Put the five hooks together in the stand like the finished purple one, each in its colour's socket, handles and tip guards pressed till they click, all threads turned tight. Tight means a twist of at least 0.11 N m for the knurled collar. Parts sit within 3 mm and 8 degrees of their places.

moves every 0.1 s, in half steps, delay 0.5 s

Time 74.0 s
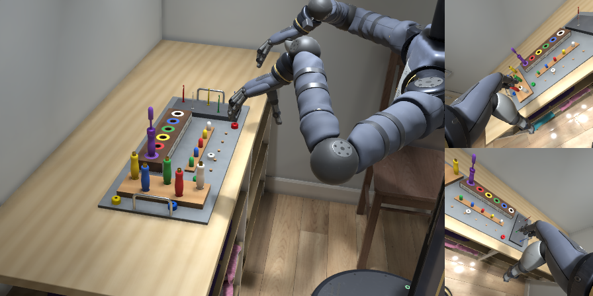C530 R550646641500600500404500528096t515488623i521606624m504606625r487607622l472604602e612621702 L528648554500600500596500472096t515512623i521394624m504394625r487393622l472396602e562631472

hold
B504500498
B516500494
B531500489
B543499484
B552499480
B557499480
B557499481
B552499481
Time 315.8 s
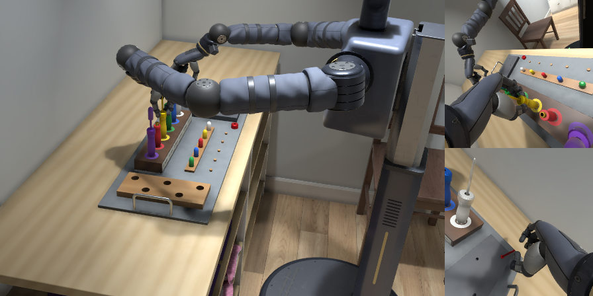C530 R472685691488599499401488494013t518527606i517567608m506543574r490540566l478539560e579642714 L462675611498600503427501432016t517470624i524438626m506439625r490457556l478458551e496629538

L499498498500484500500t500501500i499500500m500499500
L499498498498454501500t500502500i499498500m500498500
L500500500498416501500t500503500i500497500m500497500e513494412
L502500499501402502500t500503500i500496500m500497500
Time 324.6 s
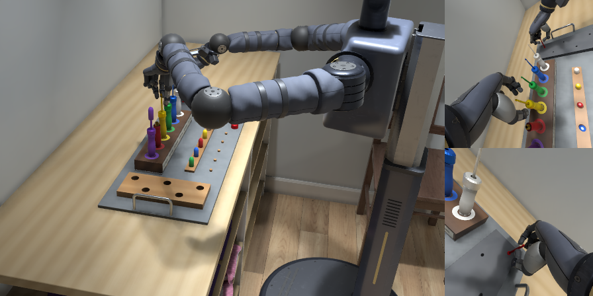C530 R472694690488599499401488494003t518533606i518558608m506543574r490540566l478539560e580646713 L462660611497600499543500410040t515481624i524425625m507425625r490460566l479461559e500623515

Rt501501498i501497497m500500497r500500497l501500497 L535492408499472498500
L533496409499472498500
R500494500t500504498i500496498m500500497r500500497 L532498408497472500500
R500464500t500504499i500497499m500500497r500500497l500500497 L530500407497474500500
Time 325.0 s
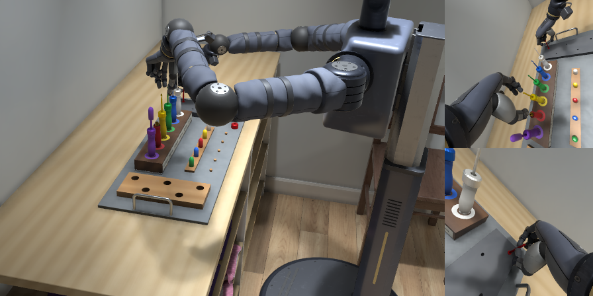C530 R472695690488599499401488494000t517536607i519553609m506543574r490540566l478539560e580646713 L467651599496600498553500415040t515481624i524425625m507425625r490460566l479461559e506618502

R500432497m500500497 L528504406499474498500
R506416481m500500497r500501498l500501498 L526510405500476500500
R511414460r500501498 L523514409498480501500
R512420442 L516518427499488498500
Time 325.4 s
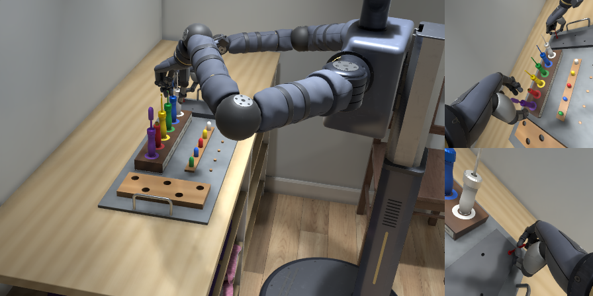C530 R472695690488599499401488494000t518535606i519552607m506543571r490540564l479539557e580646713 L475649579496600497570501428040t515481624i524425625m507425625r490460566l479461559e519618485

R512430427 L510518449499494498500
R508442418 L504514475
R506450412
R504458406m500501499r500501499l500501499
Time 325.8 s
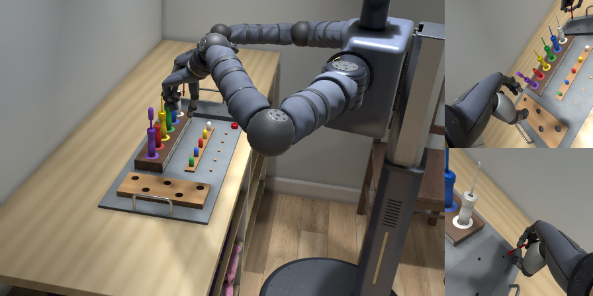C530 R473680687488599499401488494000t518536606i519552608m506544568r490540561l479540555e579639715 L481651558497600496582501443040t515481624i524425625m507425625r490460566l479461559e536619471

R500464404
R497472399
R494476399
R489484399
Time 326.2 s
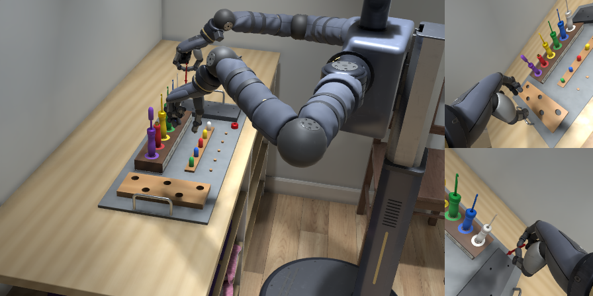C530 R475666671488599499401488494000t518536606i519552608m506543567r490541560l479540554e573634713 L483654548497600496584500446040t515481624i524425625m507425625r490460566l479461559e544619468

R485488400e443494435
R481494398e446498428
R477498399
R473502401
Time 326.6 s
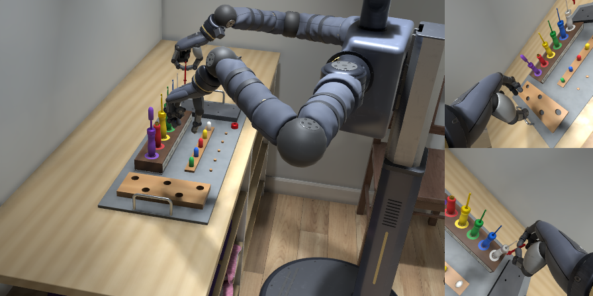C530 R475658649488599499401488494000t518536606i519552608m506544566r490541559l478541553e562631704 L483654548497600495584500446040t515481624i524425625m507425625r490460566l479461559e543619468

R470506403 L502500499
R464512405
R459516412e468476415
R463518431e478468432
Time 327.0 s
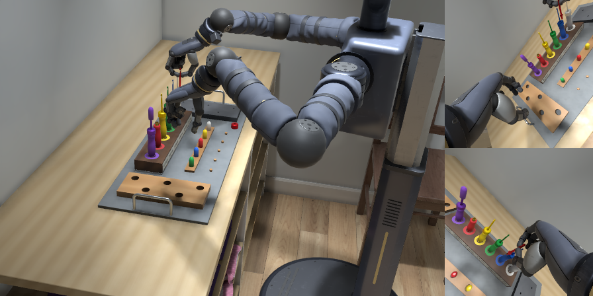C530 R472656627488599499401488494000t518536606i519552608m506545566r490541559l478541553e550629688 L483653548497600495584500446040t515481624i524425625m507425625r490460566l479461559e543619468

R470518455e485474449
R483512480 Le502496499
R495502496
hold
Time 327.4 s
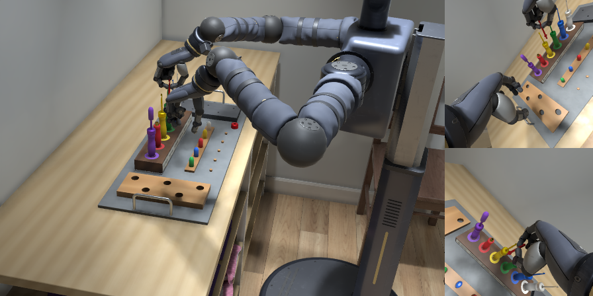C530 R464658605489599499401489494000t518536606i519552608m506545566r490541559l478541553e542626669 L483654548497600495584500446040t515481624i524425625m507425625r490460566l479461559e544619468

hold
R498508501498500497500
R495514503495500494500
R497512502e500496500
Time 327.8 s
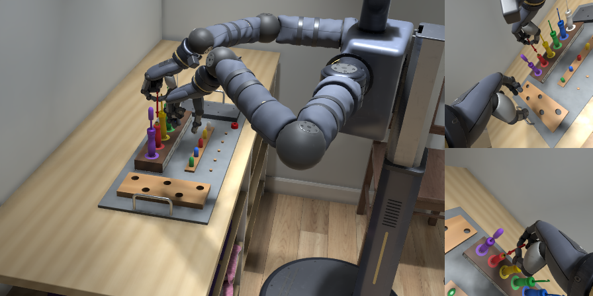C530 R459661597488599499401488494000t518536606i519552608m506545566r490541559l478541553e540622662 L483653548497600495584500446040t515481624i524425625m507425625r490460566l479461559e543619468

Re500484503
R501500502
hold
R500500500499500498500
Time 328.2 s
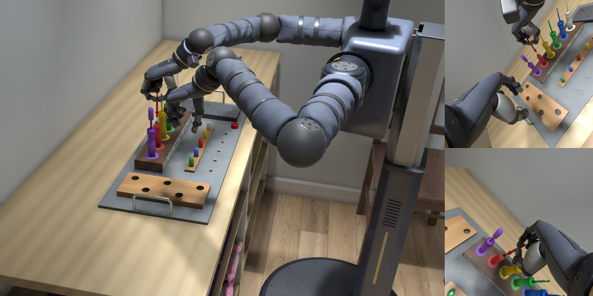C530 R459662597490599498401490494000t518536606i519552608m506545566r490541559l478541553e540623662 L483654548497600495584500446040t515481624i524425625m507425625r490460566l479461559e544619468

hold
hold
R500502500
R502504499
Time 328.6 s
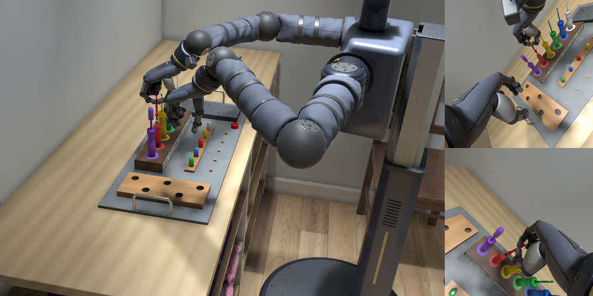C530 R458664597491600497401491494000t518536606i519552608m506545566r490541559l478541553e540621662 L483654548497600495584500446040t515481624i524425625m507425625r490460566l479461559e543620468

R502508499
R500512500
R500514500
R500516500
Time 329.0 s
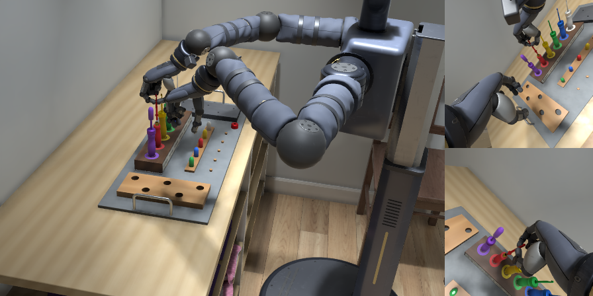C530 R458664597492600497401491494000t518536606i519552608m506545566r490541559l478541553e540621662 L483654548497600495584500446040t515481624i524425625m507425625r490460566l479461559e543620468

R500516500
R501514502
R503508500
hold
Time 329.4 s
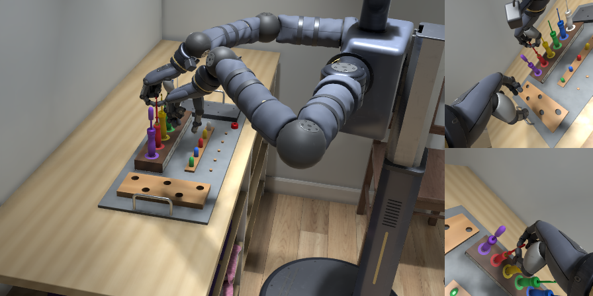C530 R458666597492600497401491494000t518536606i519552608m506545566r490541559l478541553e540622662 L483654548497600495584500446040t515481624i524425625m507425625r490460566l479461559e543620468

R500500500
hold
Rt500502499 L501502504
R500500500500502500500t500501500i500499500 L510510527
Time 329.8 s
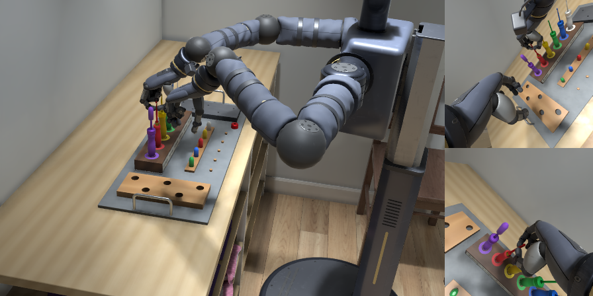C530 R459669597492600497401491494000t518536606i519552608m506545566r490541559l478541553e540624662 L483654548497600495584500446040t515481624i524425625m507425625r490460566l479461559e543620468

R500500500500504500500t500499500i500501500 L520520555
R501498502500502500500t500498500i500502500 L528530576e442500532
R500498503500498500500t500496500i499504499 L531534588e427500542
R498496501t500495500i499504500 L532534593e418506557
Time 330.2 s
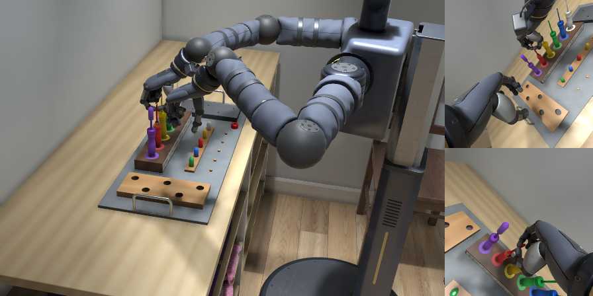C530 R459669597492600497401491494000t518536606i519552608m506545566r490541559l478541553e540624662 L483654549497600495584500446040t515481624i524425625m507425625r490460566l479461559e543620468

R500490500500502500500t500492502i499511500m500500502r500500502l500500502 L532536593e416510568
R500466500t500496500m500501503r500500503l500500503 L534534592
R503448505t500499500m500501504r500500504l501498505 L534532592
R517448530t500501499m500499505l501498503 L535534593
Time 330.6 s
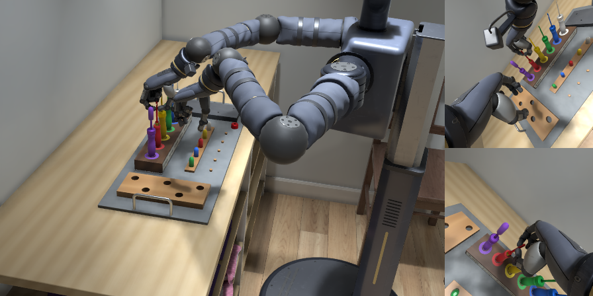C530 R458669597492600497400491495001t517534606i519555608m506544566r490541559l478541553e540623662 L489660564497600495584500446040t515481624i524425625m507425625r490460566l479461559e531620475

R530458559m500499504r500500502l501499503 L534534592
R543474585m500499503r500500502 L533534594
R550484594500502497500l500500501e536500598 L533534594e453520613
R554490596r500499501 L534534592
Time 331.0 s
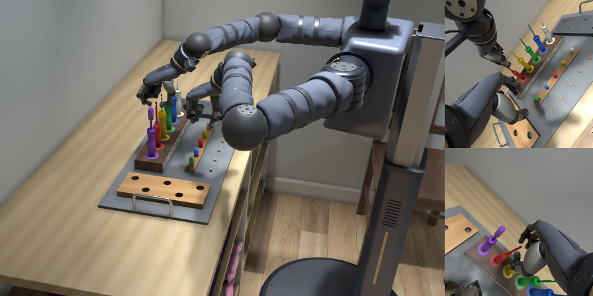C530 R459663597491600497400491496012t517528607i518565608m506545569r490541562l478540557e540620662 L496667584498600495584500446040t515481624i524425625m507425625r490460566l479461559e513623492

R555494594501500494500m500500501r500499501 L533532590
R555494594501500494500 L534534592
R554494596502500496500 L534534592
R556494595502500496500 L534532592e503522606
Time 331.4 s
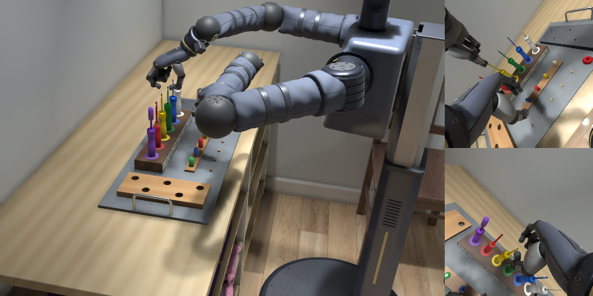C530 R467656614492600497400491497011t517528606i518566608m506544574r490541565l479539559e546617680 L503675605498600495584499446040t515481624i524425625m507425625r490460566l479461559e500629516

R556494595501500494500 L534532592e509520602
R558494594501502494500 L533534590e517522599
R556494592501502494500 L532534585e524524591
R556492592502500496500 L526532570e524522571
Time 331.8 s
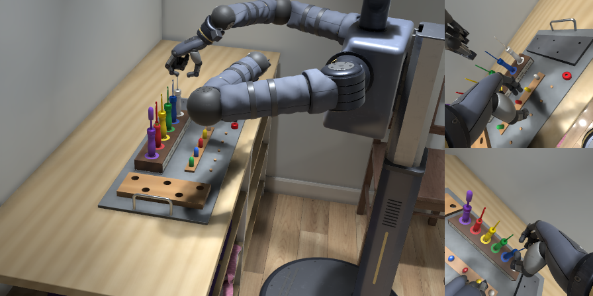C530 R479654635494600498400494497011t517528606i518566608m506544574r490540566l479539559e558617700 L510683625498600495584499446040t515481624i524425625m507425625r490460566l479461559e496635541

R558494591502500496500 L519526550e519514550
R558496591 L510516525e510508525
R556498588500500497500
R546506571500500497500
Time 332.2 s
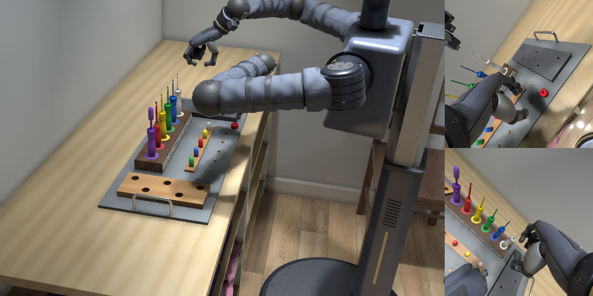C530 R492653656497600499400497498011t517528606i518566608m506544574r490540566l479539559e574617715 L517690645498600495584499446040t515481624i524425625m507425625r490460566l479461559e500640563

R533512553
R515508528500500497500
hold
R500500500
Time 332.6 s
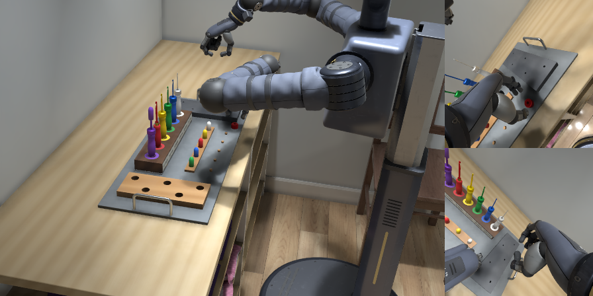C530 R505652676499600499400499498011t517528606i518566608m506544574r490540566l479539559e594618725 L520694652497600495584500446040t515481624i524425625m507425625r490460566l479461559e503642570

hold
L500502500t500495500i500503500m500504500
L500522500t500494500i500504500m500505500
R499500498 L499542498t500494500i500504500m500505500
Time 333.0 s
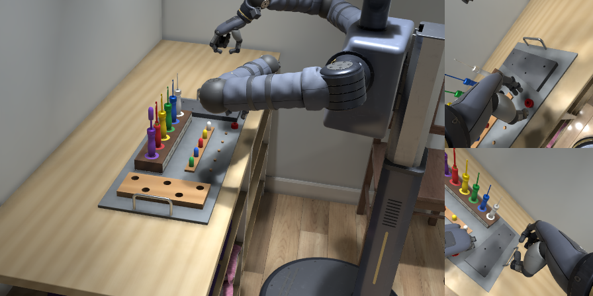C530 R509654683500600499400500498011t517528606i518566608m506544574r490540566l479539559e601619727 L520694652497600495584500446040t515481624i524425625m507425625r490460566l479461559e502642569

L500544497t500495500i500504500m500505500
L499536498t500496500i500504500m500505500
L500524500t500496500i500504500m500505500
L500512500t500496500i500504500m500505500
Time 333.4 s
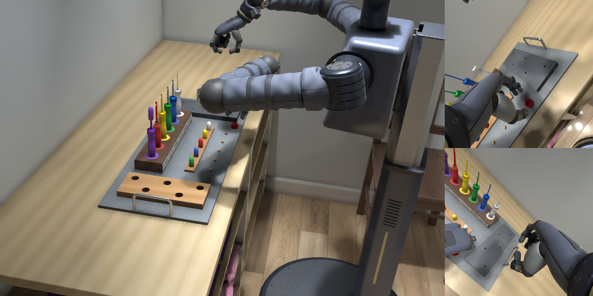C530 R509654683500600500400500498011t517528606i518566608m506544574r490540566l479539559e601619727 L520696652497600496584500446034t515477625i524428625m507428625r490460566l479461559e503643569

Lt500496500i500504500m500505500
Lt500495500i500504500m500505500
Lt500499500i500504501m499500500
Lt500496499i500501500m500502499
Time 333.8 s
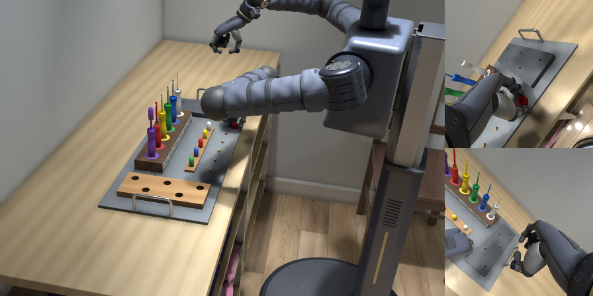C530 R509654683500600500400500498011t517528606i518566608m506544574r490540566l479539559e601619727 L520704652497600496584500446022t515471625i524433625m507435625r490460566l479461559e504647569

Lt501492497i500502499m500504498r500500499l500500499
L502500499t501487496i499503498m500506498r500500497l500500497
L502484499t501487496i499504498l501500497
L498462497r500500497e491474501
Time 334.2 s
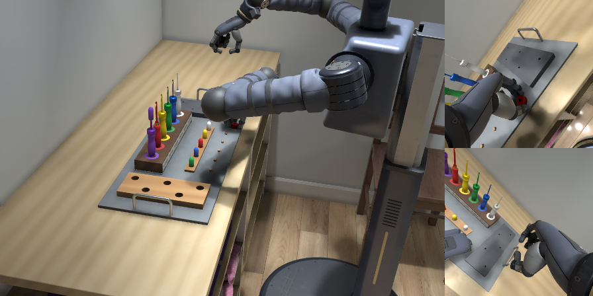C530 R509654683500600500400500498011t517528606i518566608m506544574r490540566l479539559e601619727 L520704652498600496584500446019t515471625i524436626m506438626r490460566l479461559e504648569

L482446486500496500500i499505498r500500497l501499498
L466438473500492500500m500506497l501500498
L449438456500488500500r500500497l500500498
L439442446500486500500r500500497l500500498
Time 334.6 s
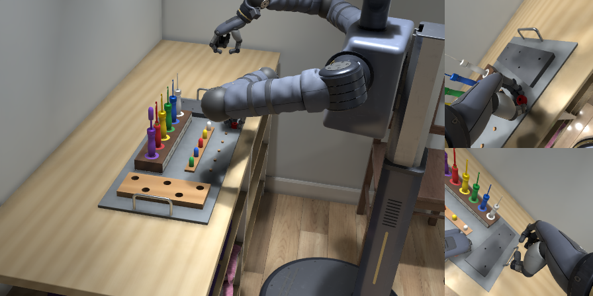C530 R509654683500600500400500498011t517528606i518566608m506544574r490540566l479539559e601619727 L520703651498600496584500446017t515469624i524436625m506438625r490460563l479461557e504647569

L435444441500484500500
L435444441500482500500t500489497r500499498l500499498e483462438
L435444441498482501500e487460441
L435444441498482501500e492466444
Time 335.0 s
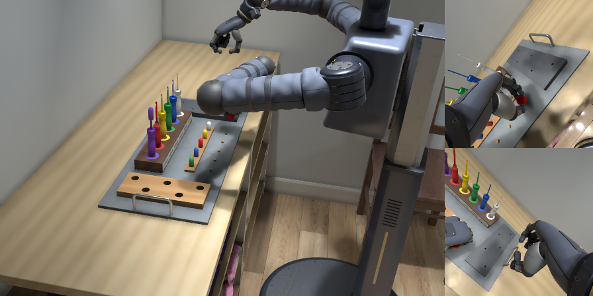C530 R509654683500600500400500498011t517528606i518566608m506544574r490540566l479539559e601619727 L511689644498600496588500452017t515469624i523436625m507438625r490460560l479460554e500640562

L435444441500480500500i500505499r499499499l500499499e494468440
L436446438500480500500
L434446439500480500500
L434448439499482498500i499505499r500499499
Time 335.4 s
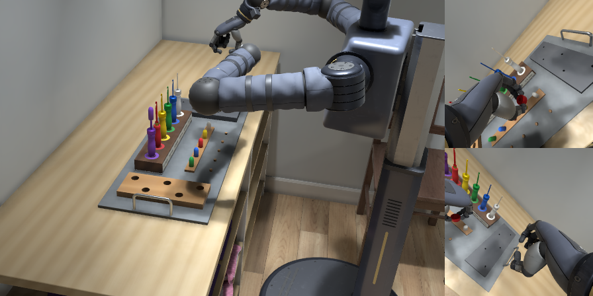C530 R509654683500600500400500498011t517528606i518566608m506544574r490540566l479539559e601619727 L499678632498600495593500463017t515469624i523436625m507438625r490460558l479459552e496632549

L433450437497482500500
L433452437498482501500
L431454439501484502500e508472453
L434458439500486500500
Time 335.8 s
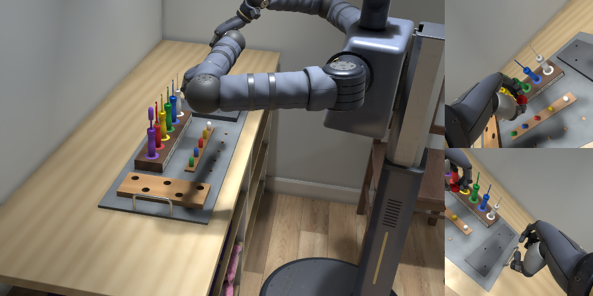C530 R509654683500600500400500498011t517528606i518566608m506544574r490540566l479539559e601619727 L484666619499600496597500477017t515469624i524436625m507438625r490459557l478459551e496626536

L443470448500490500500
L458482462498494501500
L478492479
L493498493
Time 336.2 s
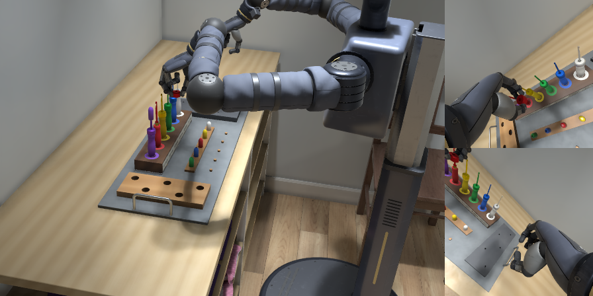C530 R509654683500600500400500498011t517528606i518566608m506544574r490540566l479539559e601619727 L469655605500600495600500490017t515469624i524436625m507438625r490458556l478458551e497621525

hold
hold
L500518500504502499500
L499536498508504497500
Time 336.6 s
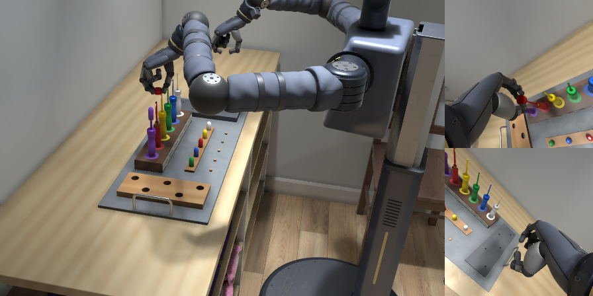C530 R509654683500600500400500498011t517528606i518566608m506544574r490540566l479539559e601619727 L460650596500600494600500495017t515469624i524436625m507438625r490458556l478458551e498619520

L498534497506506498500
L499526498502506499500
L503528500500506500500
L503534500500506500500
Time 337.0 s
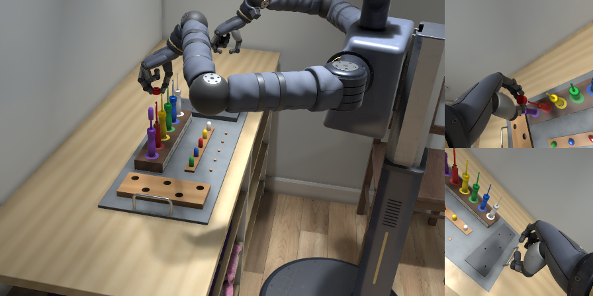C530 R509654683500600500400500498011t517528606i518566608m506544574r490540566l479539559e601619727 L460652596500600495600500495017t515469624i524436625m507438625r490458556l478458551e499620519

L500542500500506500500
L499548498500504500500
L500544500e502512496
L500536500
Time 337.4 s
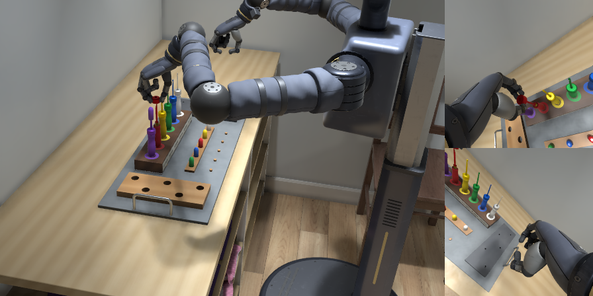C530 R509654683500600500400500498011t517528606i518566608m506544574r490540566l479539559e601619727 L459659596501600498600499490017t515469624i524436625m507438625r490458556l478458551e500624516

L500526500
L502520499
L502516499
L502514499500504500500
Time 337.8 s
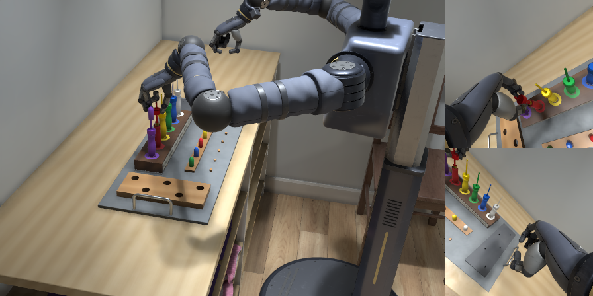C530 R509654683500600500400500498011t517528606i518566608m506544574r490540566l479539559e601619727 L459669596501600498599499487017t515469624i524436625m507438625r490458556l478458551e500627515

L501508502500516500500
L501502502500534500500
L503502500502562499500
L502502499502586499500e521486453
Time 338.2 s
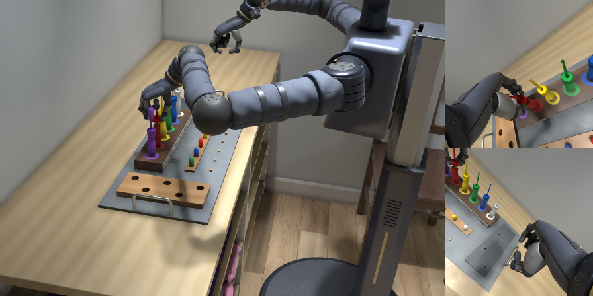C530 R509654683500600500400500498011t517528606i518566608m506544574r490540566l479539559e601619727 L460674596501600498599499487017t515469624i524436625m507438625r490458556l478458551e501629514

L500502497502592499500
L499502498500588500500
L500502500500586500500
L500502500502584499500
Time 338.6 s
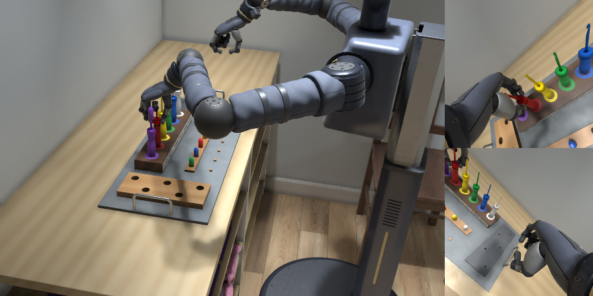C530 R509654683500600500400500498011t517528606i518566608m506544574r490540566l479539559e601619727 L460675596501600497592498461016t515469624i524436625m507438625r490458556l478458551e503630509

L500502500502584499500
L500502500501572502500e489508525
L500502500501540502500
L500502500500512500500
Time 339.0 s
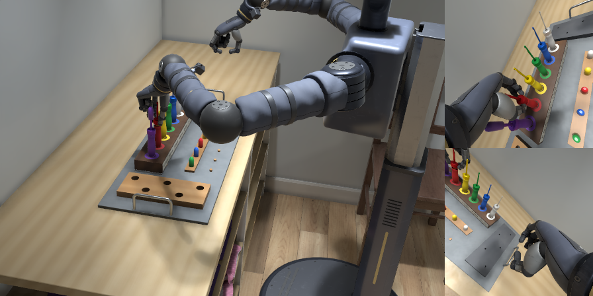C530 R509654683500600500400500498011t517528606i518566608m506544574r490540566l479539559e601619727 L460675596499600497548498412017t515469624i524436625m507438625r490458556l478458551e505628504

hold
hold
L503500500498484501500t500494498i499504499m500503499
L503498500495466503500t500499500i500501500m500501500
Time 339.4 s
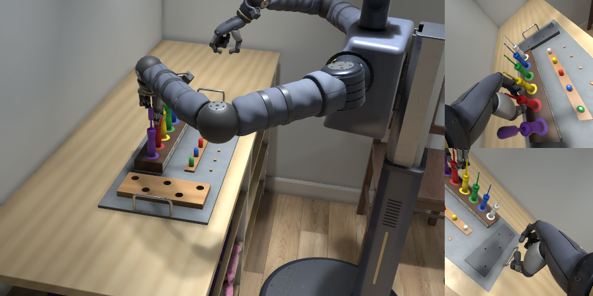C530 R509654683500600500400500498011t517528606i518566608m506544574r490540566l479539559e601619727 L459675596498600499501499400016t515469624i524436625m507438625r490458556l478458551e503630508

L503500500494444505500t500501500i500498500m500499500
L503500500492426506500t501502500i500497500m500498500
L502500503492418506500t501502500i500497500m500498500
L501498504491414504500
